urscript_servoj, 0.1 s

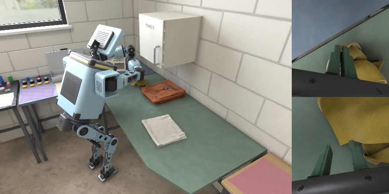R joints 111 -2 -86 65 -99 90 -2, 545 59 57, 0 0 -100, 93 -36 0, 33. L joints 115 18 -74 54 -107 98 63, 678 186 141, 9 5 -99, 48 -88 0, 4. Torso joints 382. Base. Camera -628 -1294 950, 61 60 -52, 69 -72 -1
servoj([1.9319, -0.0330, -1.5042, 1.1409, -1.7331, 1.5788, -0.0368]) # right
rq_move(178) # right
servoj([2.0084, 0.3066, -1.2896, 0.9446, -1.8710, 1.7027, 1.0986]) # left
rq_move(246) # left
set_torso([0.382])
set_base([0.000, 0.000, 0.0000])

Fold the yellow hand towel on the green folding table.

servoj([1.9165, -0.0327, -1.5149, 1.1178, -1.7427, 1.5574, -0.0842]) # right
servoj([2.0084, 0.3069, -1.2893, 0.9454, -1.8709, 1.7029, 1.1014]) # left
rq_move(250) # left
